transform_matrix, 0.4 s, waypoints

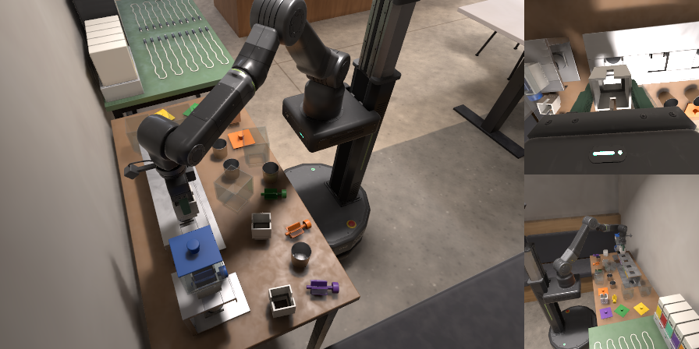R 655 307 228, -1 0 -100, -1 -100 0, 58. Base. Camera 652 853 912, -24 -61 -76, -92 39 -1
matrix: 1.000 -0.008 -0.006 0.655 -0.008 -1.000 0.000 0.307 -0.006 0.000 -1.000 0.228; gripper: 0.058
base: 0.000 0.000 0.000

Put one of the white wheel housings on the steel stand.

matrix: 1.000 -0.006 0.000 0.664 -0.006 -1.000 -0.002 0.300 0.000 0.002 -1.000 0.210; gripper: 0.047
